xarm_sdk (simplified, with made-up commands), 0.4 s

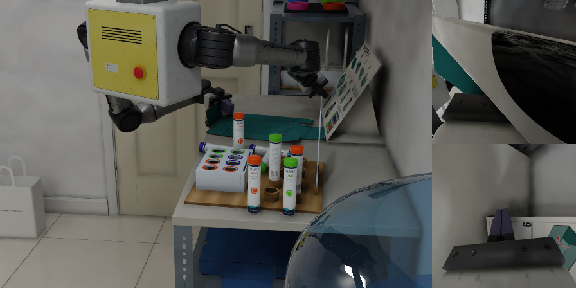R 791 -203 922, 73 -22 -64, 44 -57 69, 0. L 454 6 906, -29 -94 -17, 96 -29 1, 0. Base. Camera -1293 -1208 1528, 76 56 -34, 59 -81 0
right.set_servo_cartesian([790.8, -203.0, 921.8, 132.8, -18.8, 56.5])
right.set_gripper_position(0)
left.set_servo_cartesian([454.3, 6.4, 905.7, 175.5, 80.4, 68.6])
left.set_gripper_position(0)
base.move(0.0, 0.0, 0.0)

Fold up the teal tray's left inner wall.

right.set_servo_cartesian([791.6, -204.3, 921.1, 132.8, -18.8, 56.5])
right.set_gripper_position(45)
left.set_servo_cartesian([452.0, 6.3, 904.7, 175.6, 80.4, 68.7])
